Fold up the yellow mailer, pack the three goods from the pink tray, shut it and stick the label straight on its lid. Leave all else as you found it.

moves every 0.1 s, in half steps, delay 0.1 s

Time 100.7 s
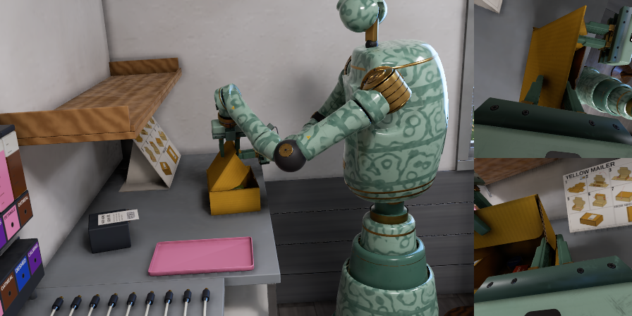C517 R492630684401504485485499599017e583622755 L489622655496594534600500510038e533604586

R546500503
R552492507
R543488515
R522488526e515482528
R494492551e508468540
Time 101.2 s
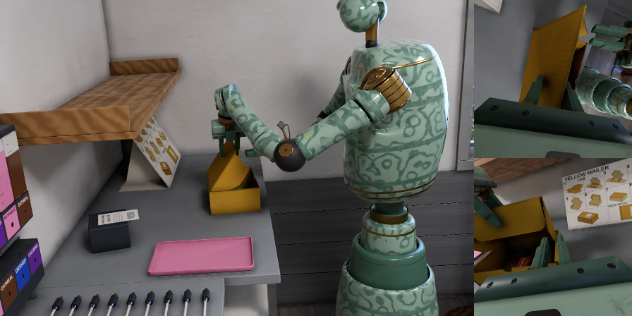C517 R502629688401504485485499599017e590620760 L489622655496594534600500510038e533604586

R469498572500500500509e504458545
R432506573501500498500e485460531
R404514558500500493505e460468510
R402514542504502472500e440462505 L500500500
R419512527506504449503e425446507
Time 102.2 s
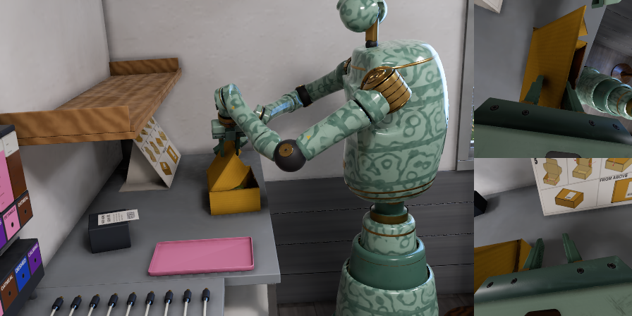C517 R471633707426566492489500599040e562592764 L489622655496594534600500510038e532604586

R475500503507502429500
R484496499503502450500
R497498498501502477500
hold
R503500499500500500500
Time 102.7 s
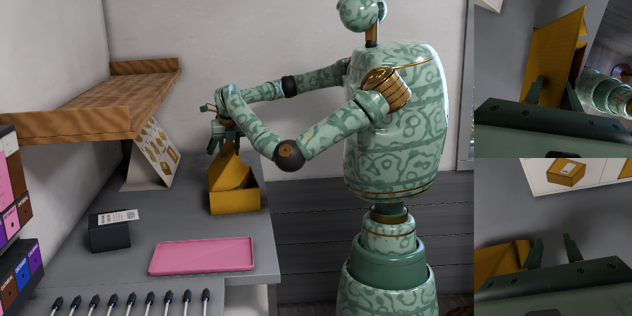C517 R467632707453588495490500600040e550583754 L489622655496594534600500510038e532604586

R501500498
L504502500501502498500
L509504501
L516512501500502504500
L521520501497502517500
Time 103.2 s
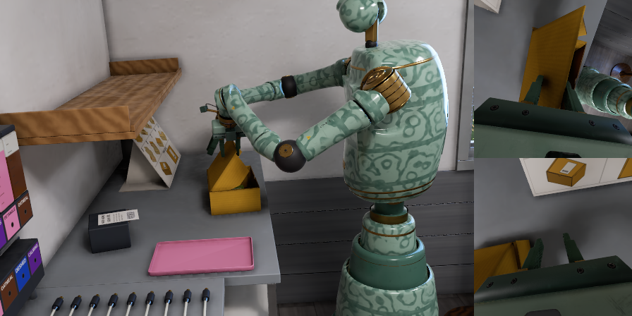C517 R467633707453588495490500600040e550584754 L491622655496594534600501509038e533605586

L522528502497502527500
L524534503498500534500
L524540503497500538500
L522542502496500540500
L519544500495500542500
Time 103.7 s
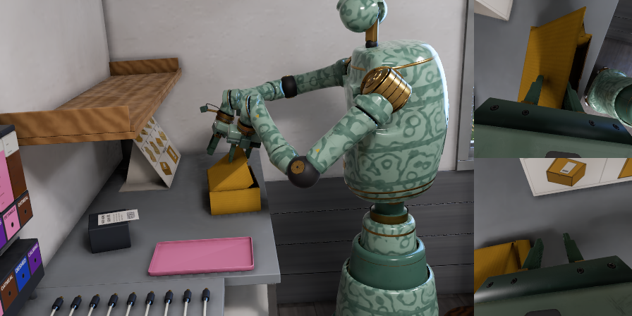C517 R467632707453588495490500600040e550584754 L496630655466589532594533508038e544619582

L516546501497500543500
L513536499498500515500e537530490
L510520499501500472518
L512510500505500447500
L518510502506500442527
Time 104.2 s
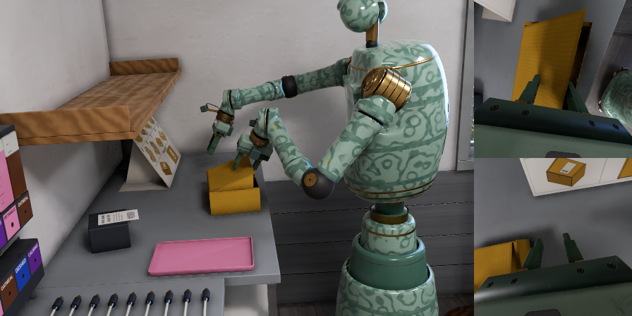C517 R467632707453588495490500600040e550584754 L499637656467589532594532508057e549623582

L525512502504500455500
L527518503504500472500
L522524502500500486500
L513528501
L507524500
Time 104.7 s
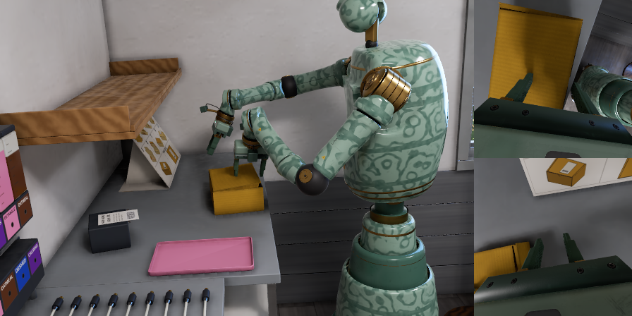C517 R467632707453588495490500600040e550584754 L504642656488594533599510509076e548622583

L503520499501500498500
L503514499
L503512499501500498503
hold
hold
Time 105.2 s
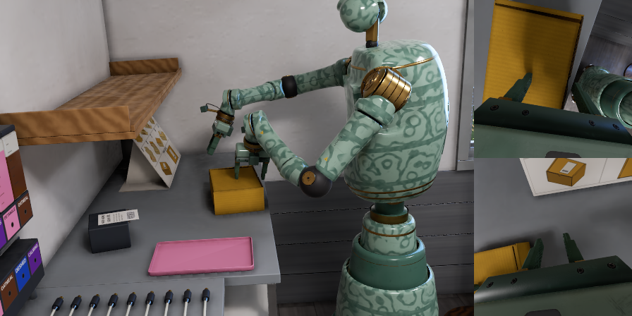C517 R467632707453588495490500600040e550584754 L505643656487593534599511509079e549624583

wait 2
L502478497
L509444489
L524414473
L533410455498498503494e467452448
L494442442492492528500e491478459
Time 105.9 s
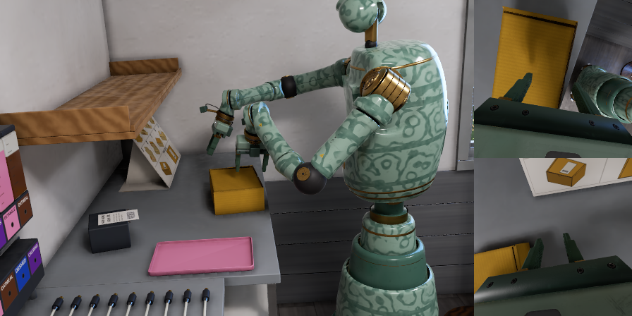C517 R467633707453588495490500600040e550583754 L508631652488593534599510509079e543616576

L443476440484488556491e519514477
L415494439477484573500e538534481
L408492435476484579495e540526466
L410488433477484582500e531508444
L409484431477484585493e520490430
